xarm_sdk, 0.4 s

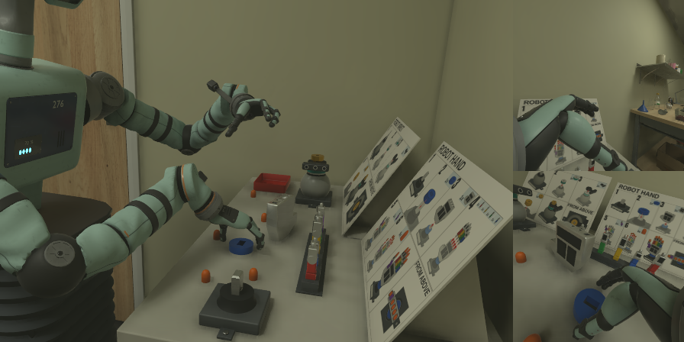R 501 130 25, 1 46 -89, 100 0 1, 71, tips 13 -2 105, 18 80 106, 3 84 105. L 515 118 287, 1 -88 -47, -91 19 -37, 81, tips 13 10 103, 18 -89 104, 3 -89 105. Base. Camera 707 -669 411, -21 94 -26, 97 22 4
right.set_servo_cartesian([501.3, 130.1, 25.2, 179.7, -27.7, 89.9])
right.set_gripper_position(751)
right.move_thumb(12.7, -2.0, 105.0)
right.move_index(17.6, 80.1, 105.9)
right.move_middle(3.4, 83.5, 105.4)
left.set_servo_cartesian([515.0, 118.2, 287.3, -141.9, -53.0, -134.0])
left.set_gripper_position(850)
left.move_thumb(12.7, 10.3, 103.3)
left.move_index(17.8, -89.0, 104.3)
left.move_middle(3.4, -89.5, 105.3)
base.move(0.0, 0.0, 0.0)

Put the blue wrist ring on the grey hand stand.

right.set_servo_cartesian([501.4, 131.2, 16.4, 179.6, -27.7, 89.8])
right.set_gripper_position(624)
right.move_thumb(12.6, 4.3, 104.5)
right.move_index(17.6, 73.7, 105.4)
right.move_middle(3.5, 76.4, 105.4)
left.set_servo_cartesian([515.0, 118.2, 287.4, -141.8, -53.0, -134.0])
